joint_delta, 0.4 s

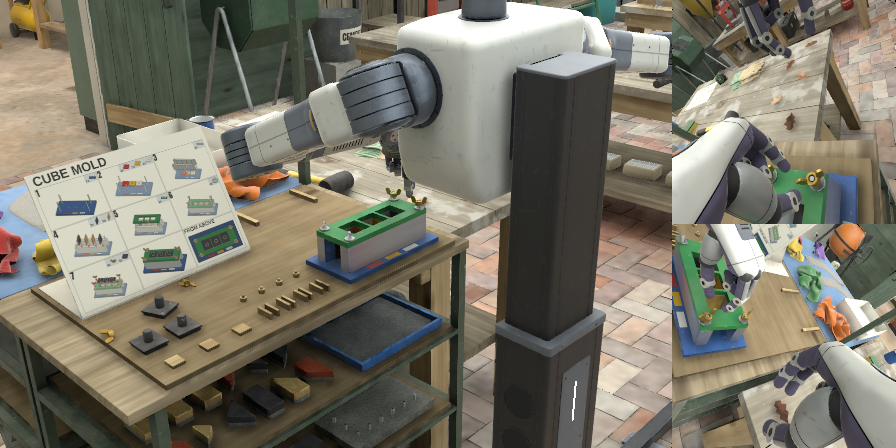R joints -42 74 32 120 90 -52 -27, 398 -377 203, 0 0 -100, 74 67 0, 35, tips 15 22 125, 24 71 125, 6 72 125, -10 40 66, -22 39 60. L joints 64 6 -95 104 33 -60 55, 390 -184 147, -1 -8 -100, -59 80 -6, 11, tips 15 -29 124, 15 -65 125, 6 -45 72, -10 -40 66, -22 -40 58. Torso joints 818. Base. Camera -837 1092 861, 69 -59 -41, -67 -75 -4

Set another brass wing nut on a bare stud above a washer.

R500499500499501500498501t500500500i500500500r500500500l500500500 L512657513591497497524499t500500500i499500500m500501501r500500500l500501501 B500500500
